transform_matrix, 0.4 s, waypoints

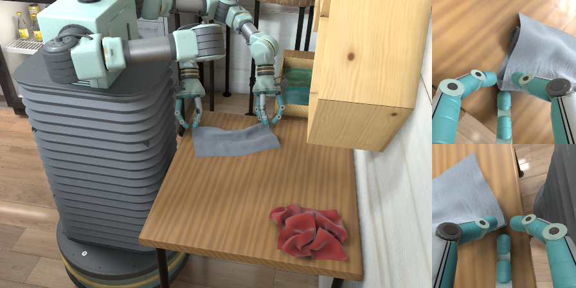R 306 19 25, 17 -55 -82, -69 53 -50, 19, tips 0 -18 146, 15 9 146, -15 8 146. L 550 94 25, 17 -55 -82, -27 -82 50, 21, tips 0 19 147, 16 -10 147, -16 -9 147. Base. Camera 621 -1096 846, -16 77 -62, 98 21 0
right matrix: -0.707 -0.688 0.167 0.306 -0.645 0.529 -0.552 0.019 0.291 -0.498 -0.817 0.025; gripper: 0.019; thumb: 0.000 -0.018 0.146; index: 0.015 0.009 0.146; middle: -0.015 0.008 0.146
left matrix: 0.947 -0.270 0.172 0.550 -0.135 -0.823 -0.552 0.094 0.291 0.499 -0.816 0.025; gripper: 0.021; thumb: 0.000 0.019 0.147; index: 0.016 -0.010 0.147; middle: -0.016 -0.009 0.147
base: 0.000 0.000 0.000

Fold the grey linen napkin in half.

right matrix: -0.707 -0.688 0.167 0.298 -0.647 0.534 -0.544 0.028 0.285 -0.492 -0.822 0.031; gripper: 0.034; thumb: 0.000 -0.024 0.147; index: 0.022 0.013 0.147; middle: -0.022 0.013 0.146
left matrix: 0.948 -0.271 0.169 0.551 -0.139 -0.828 -0.544 0.107 0.287 0.492 -0.822 0.031; gripper: 0.034; thumb: 0.000 0.025 0.147; index: 0.022 -0.012 0.147; middle: -0.021 -0.012 0.147
